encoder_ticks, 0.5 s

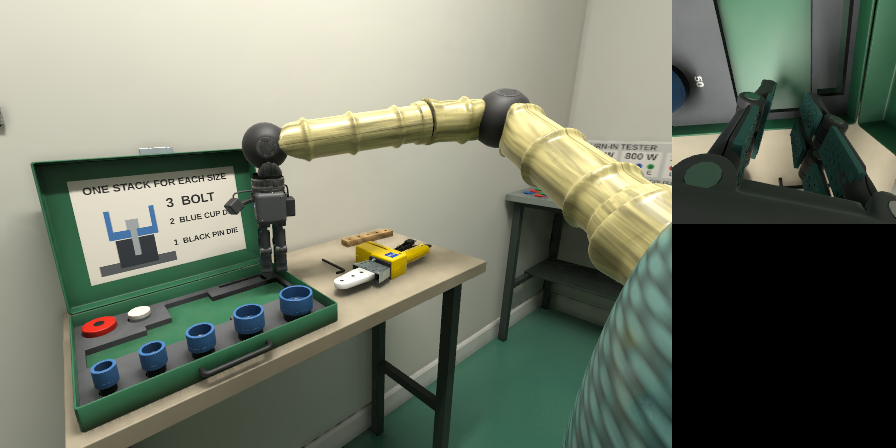R joints 123 48 64 105 -70 -83 -3, 721 -234 871, 1 1 -100, 81 -58 1, 27. Torso joints 405. Base. Camera 202 214 1142, 59 -76 -28, -79 -61 -2
3448,2595,2771,3248,1252,1103,2014,27,405,0,0,2048

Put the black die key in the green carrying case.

3476,2752,2765,3299,1214,1034,1717,22,406,0,0,2048
